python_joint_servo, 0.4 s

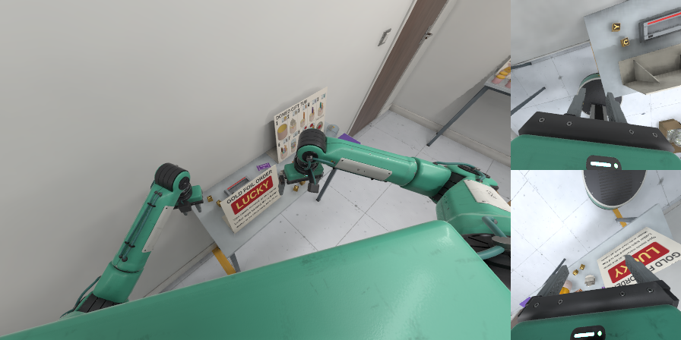R joints 42 54 -58 125 -117 97 -118, 437 -245 302, 0 0 -100, 0 100 0, 110. L joints 19 16 -33 110 26 -115 41, 479 135 224, 0 0 -100, 0 -100 0, 40. Torso joints 892. Base. Camera 126 -18 874, 59 -14 -80, -24 -97 0
right.servo_j([0.736, 0.935, -1.016, 2.185, -2.039, 1.699, -2.058])
right.gripper.move(0.110)
left.servo_j([0.329, 0.281, -0.576, 1.918, 0.453, -2.013, 0.710])
left.gripper.move(0.040)
torso.move(0.892)
base.move(0.000, 0.000, 0.000)

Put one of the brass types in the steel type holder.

right.servo_j([0.736, 0.935, -1.016, 2.184, -2.039, 1.698, -2.059])
left.servo_j([0.330, 0.281, -0.576, 1.916, 0.452, -2.013, 0.710])
base.move(0.019, -0.127, 0.222)
